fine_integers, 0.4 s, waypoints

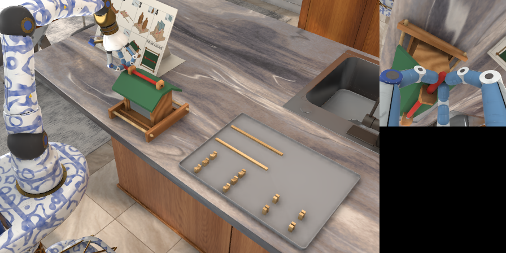R 518 83 1085, 14 -18 -97, 99 4 14, 11, tips 0 -16 132, 10 7 132, -10 7 132. Base. Camera -272 -950 1941, 55 50 -67, 67 -74 0
51763,8334,108537,20335,20797,-491,1111,0,-1619,13204,1042,659,13182,-983,713,13169,0,0,0

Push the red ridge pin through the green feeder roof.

51770,7680,108502,20327,20793,-482,0,0,-1074,12869,987,457,13089,-913,197,12988,-1,8,0
